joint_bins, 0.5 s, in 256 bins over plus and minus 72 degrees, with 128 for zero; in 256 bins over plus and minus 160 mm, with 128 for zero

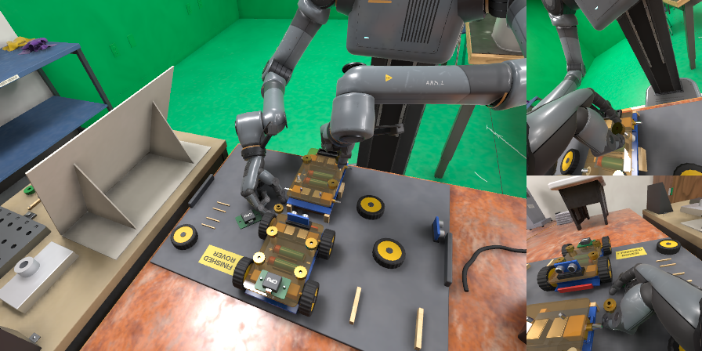R joints 13 33 -25 103 40 -49 59, 607 -123 21, 3 70 -71, 97 -18 -13, 20, tips 17 21 124, 26 72 125, 6 44 75, -13 41 67. L joints 69 38 -65 95 116 -83 -78, 455 -19 103, -4 -2 -100, 80 60 -4, 9, tips 16 -27 123, 25 -61 125, 6 -45 63, -14 -42 56. Torso joints 594. Camera 992 161 595, -56 -45 -69, -53 84 -12

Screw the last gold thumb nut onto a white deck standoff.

128 128 128 128 128 128 128 22 128 132 128 128 123 128 128 128 128 128 128 128 128 128 128 128 128 128 128 0 128 128 128 128 128 128 128 128 128 128 128 128 128
